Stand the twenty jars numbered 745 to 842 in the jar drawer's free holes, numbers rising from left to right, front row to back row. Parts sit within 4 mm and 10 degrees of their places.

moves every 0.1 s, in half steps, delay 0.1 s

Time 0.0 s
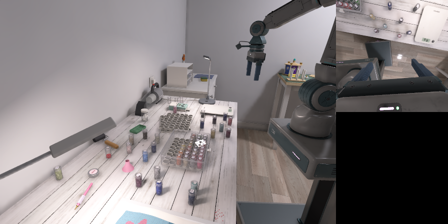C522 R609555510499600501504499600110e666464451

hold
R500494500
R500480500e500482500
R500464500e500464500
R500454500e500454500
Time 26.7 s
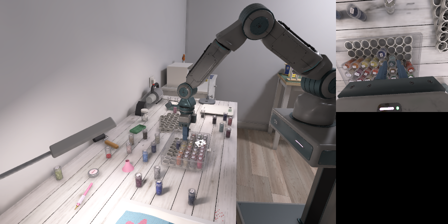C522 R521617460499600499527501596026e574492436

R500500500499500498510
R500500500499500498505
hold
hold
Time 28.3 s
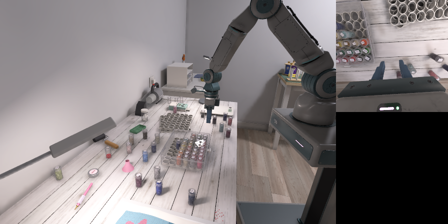C522 R553607489500600499527501596040e588475455

R584500575
R584500575
R583500574
R583504574
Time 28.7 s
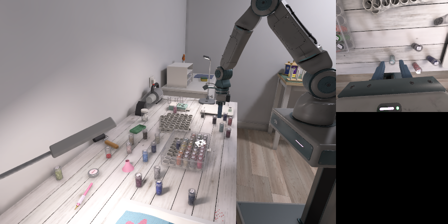C522 R573607507500600499527501596040e595472469

R580508571501500502500
R573514565
R557518551
R535522532
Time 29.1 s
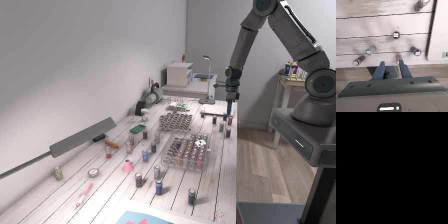C522 R589609521499600499527501596040e603472483

R516520515
R504512505
R501506502
hold
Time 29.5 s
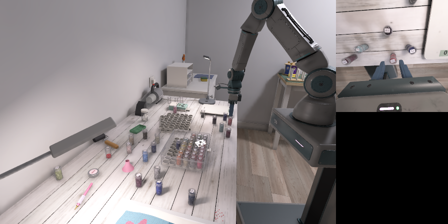C522 R592613524499600500527501596040e605475489

hold
hold
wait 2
R503510501
R504520503
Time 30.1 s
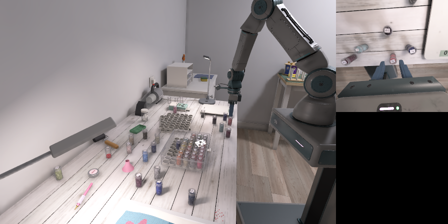C522 R592613524499600500527500596040e604475489

R504524503
R501520502
R500514500
R500506500
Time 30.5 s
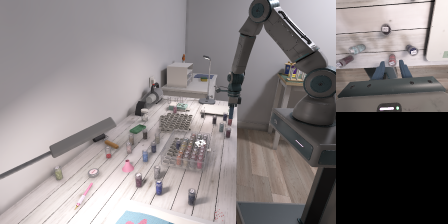C522 R593618525499600500527501596040e604478492

hold
hold
R500500500500500500483
hold
hold
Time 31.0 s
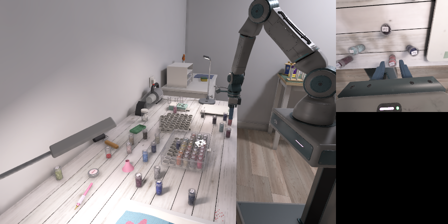C522 R593618525499600500527501596040e604478493

hold
R500488500
R500466500500500500496e500480467
R491440491e502464444
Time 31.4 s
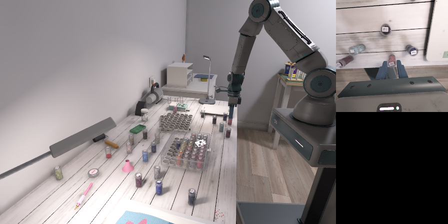C522 R593617525499600500527501596026e604478493

R474420477e506452422
R454420462e504456414
R434440445e494470417
R418464434e482486429
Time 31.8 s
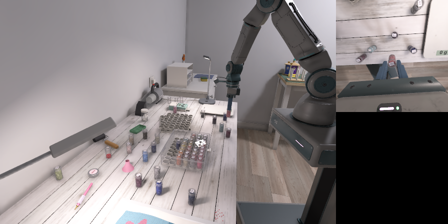C522 R586601519499600500527500596026e605469478

R411484429e474498439
R411496427e467506445
R412500426500500500500e466512447
R412500426e467514449
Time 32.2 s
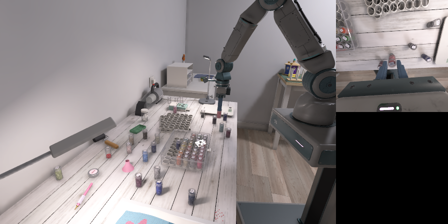C522 R570598506499600500527500596026e600468464

R411500427500500500500e468516451
R411500427
R411500427
R411502427
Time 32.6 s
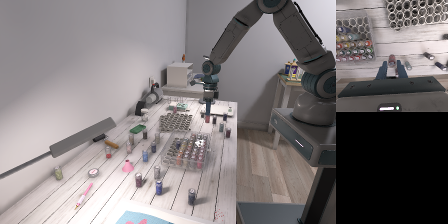C522 R549598488500600500527500596026e593471453

R411502427
R416506429
R421510435
R439514449
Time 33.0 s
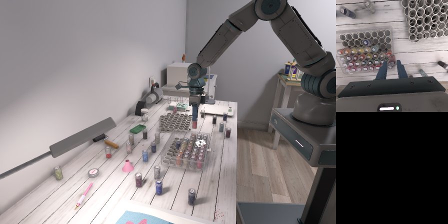C522 R531599473500600500527500596026e586477444

R461518468
R479516483
R490512493
hold
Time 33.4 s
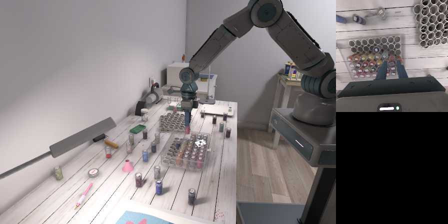C522 R523602466499600500527501596026e581482439

hold
hold
hold
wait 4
R500518500
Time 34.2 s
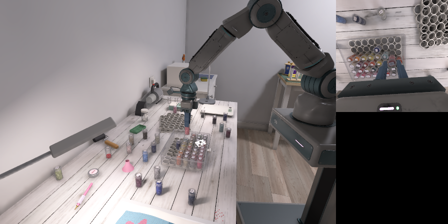C522 R523603466499600499527501596026e581483440

R501534502
R501548502
R500550500
R500544500
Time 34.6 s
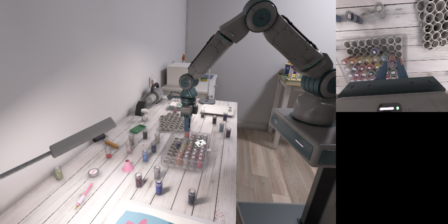C522 R523610467500600499527501596026e578486440

R500532500
R500518500
R500512500
hold
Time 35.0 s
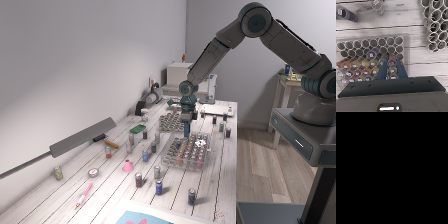C522 R523616467499600499527501596026e575490441

hold
hold
R500500500500500500510
R500500500500500500505
hold
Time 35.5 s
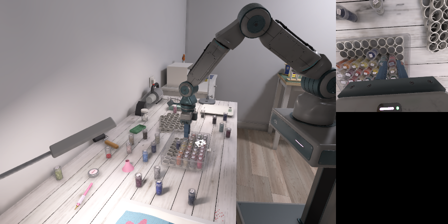C522 R523617467499600499527501596026e574491442

hold
R499496498
R497480495
R491462485e514484478
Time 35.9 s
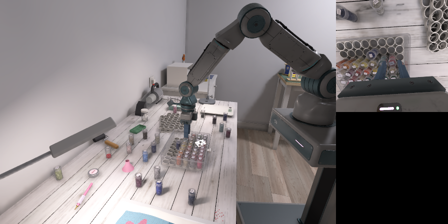C522 R523617467499600499527501596031e574491442

R477460456
R461470426500500500509
R451484410
R448494407
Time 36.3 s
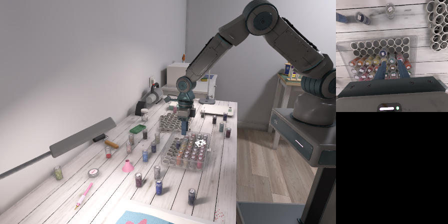C522 R520610460499600499527501596032e577489435

R447498406
R449500405
R449500405
R449500405500500500500
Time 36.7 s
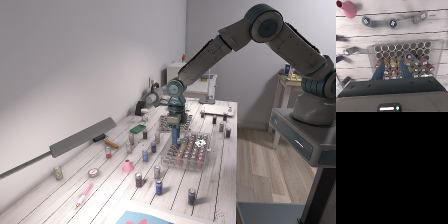C522 R509608440500600499527501596040e575495424

R449502405
R450504407
R454508416e487556462
R460514428
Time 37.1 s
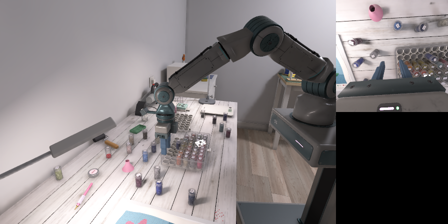C522 R497609418500600499527500596040e572504415

R473518451
R484518476
R494514492
R498510496
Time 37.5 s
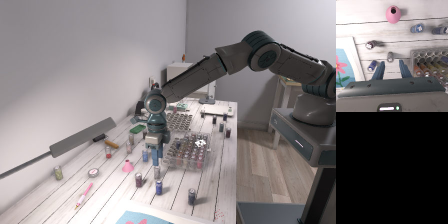C522 R491612407500600499527501596040e570514411

hold
hold
hold
hold
hold
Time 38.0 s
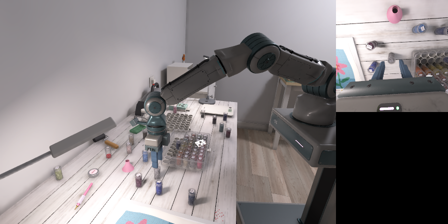C522 R491613406500600499527501596040e569515411

R498510501
R497520499
R497522499
R499518498
R500512500
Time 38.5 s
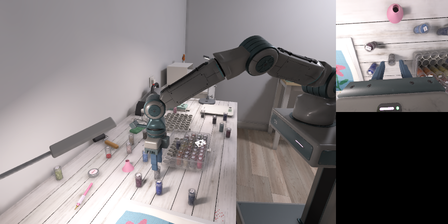C522 R491616406500600499527501596040e569517411

R500508500
hold
hold
R500500500500500500483
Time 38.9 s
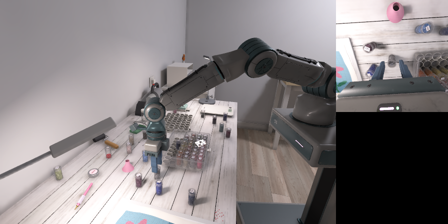C522 R491618406500600499527501596040e568518411

hold
hold
hold
R500496500
R501478502500500500496
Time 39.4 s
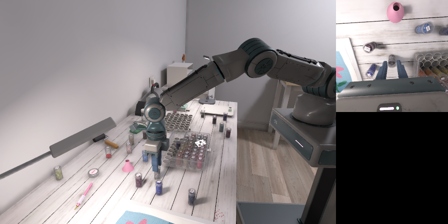C522 R490618406500600499527501596026e568519411

R503454505
R510428517
R519416535
R532426563
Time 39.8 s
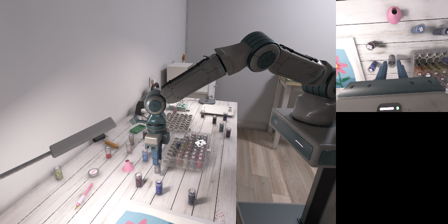C522 R491610407500600499527501596026e570512412

R544450583
R549476596
R553492599e520450533
R554500601
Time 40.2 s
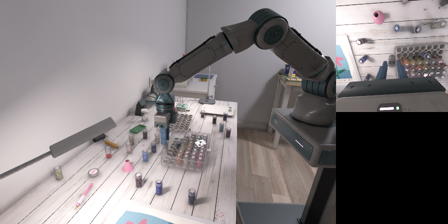C522 R498599421499600499527501596026e576496418

R554500601
R552498602
R551500600
R553500599
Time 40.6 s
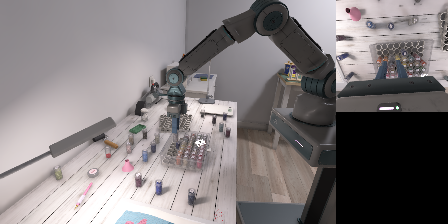C522 R510598445499600499527501596026e579488427

R552502597
R548506592
R542510580
R529514557
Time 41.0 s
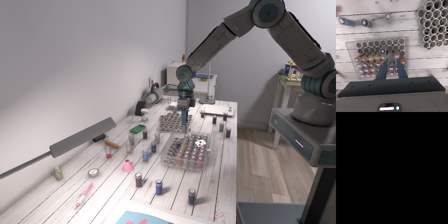C522 R521599465499600499527501596026e581483438

R517516532
R507514514
R504510503
hold
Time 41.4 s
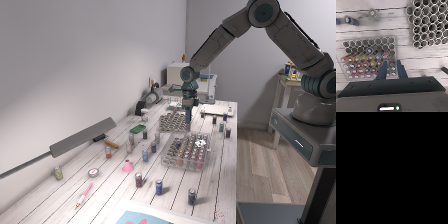C522 R525602473500600500527501596026e581483443

R500502500
hold
hold
hold
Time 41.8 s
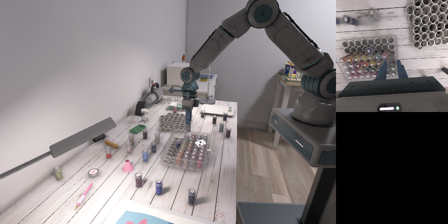C522 R525603473500600500527500596026e581483443

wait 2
R500516500
R500532500
R500546500e478526501
R500548500e477528502
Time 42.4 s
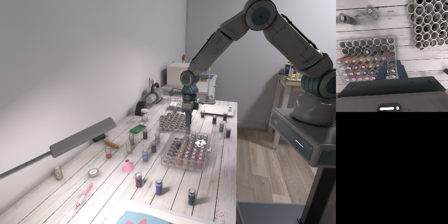C522 R525606473500600500527500596026e579485444

R502542499e482524504
R500530500e487518506
R500518500e493512503
R500512500e495508503
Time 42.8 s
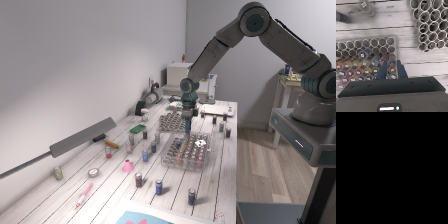C522 R525615473500600500527500596026e575490444

Re496504502
hold
hold
hold
R500500500500500500510
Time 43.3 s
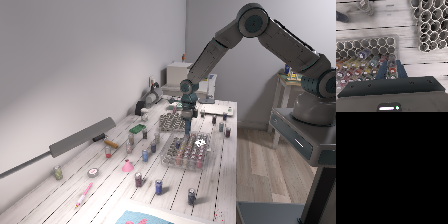C522 R525616473500600500527500596026e574491445

R500500500500500500505
hold
hold
R504488503
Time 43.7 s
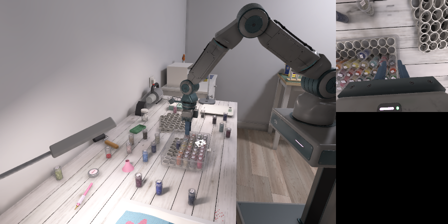C522 R525616473500600500527500596031e574491445

R510470507
R530460517
R560466534
R582480548500500500509
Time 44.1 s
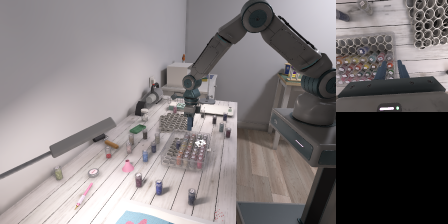C522 R529610476500600500527500596031e577487445

R592492554
R593498553
R594500555
R594500555e533476546
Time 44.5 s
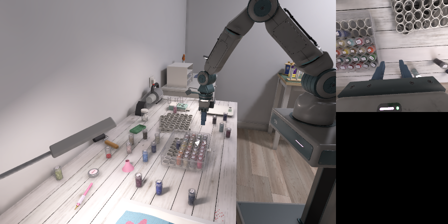C522 R548609487499600500527500596040e585478454

R594500553e535478547
R589504549e532484549
R579510545e527490549
R558514535e518498542
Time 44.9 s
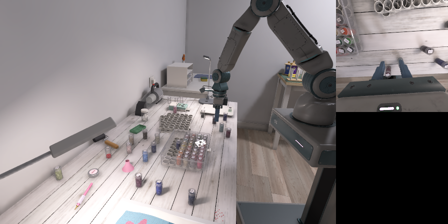C522 R567609498499600500527500596040e593473464

R536516521e508504532
R518514509500500500500e500506520
R506512504
R503506501
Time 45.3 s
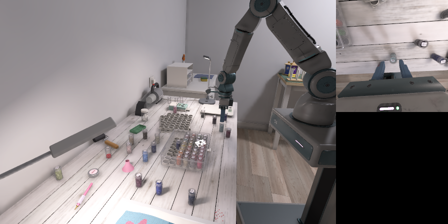C522 R574612502499600500527500596040e595474472

hold
R500500500
hold
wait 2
R502512504
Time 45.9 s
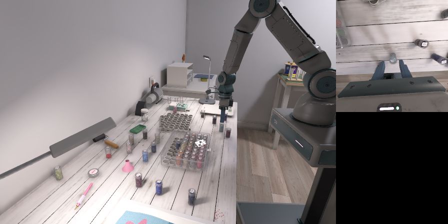C522 R574613503499600500527500596040e595474472

R502522504
R502524504
R501518502
R501512502
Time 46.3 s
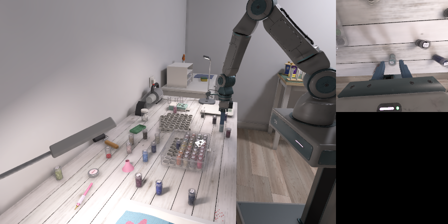C522 R574616503500600500527500596040e593476475

R500508500
hold
hold
R500500500
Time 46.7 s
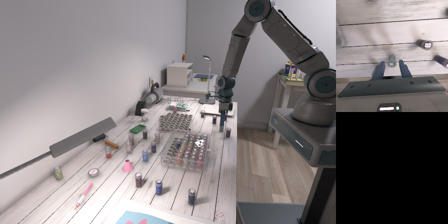C522 R575618503500600500527500596040e593478476

R500500500500500500483
hold
hold
hold
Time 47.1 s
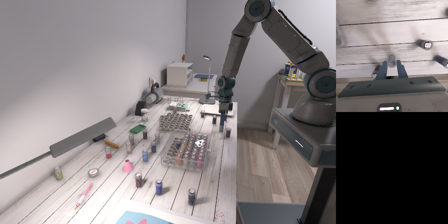C522 R575618503499600500527500596026e593478477

R500488500
R500468500500500500496
R492442493
R482422480
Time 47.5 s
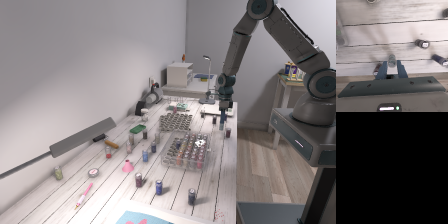C522 R574615503499600500527500596026e594476475

R462422462
R445438444
R430460431
R423480426
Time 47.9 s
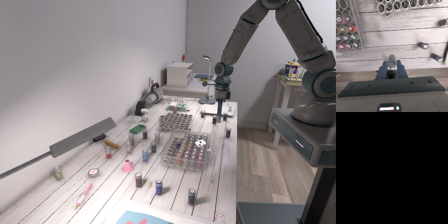C522 R567601496499600500527500596026e599468460

R424494423
R421500422
R421500422e471520443
R421500422
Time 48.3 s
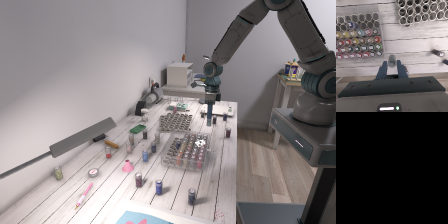C522 R549598478500600500527500596026e595469448

R421500422
R421500422
R421500422500500500500
R423500421
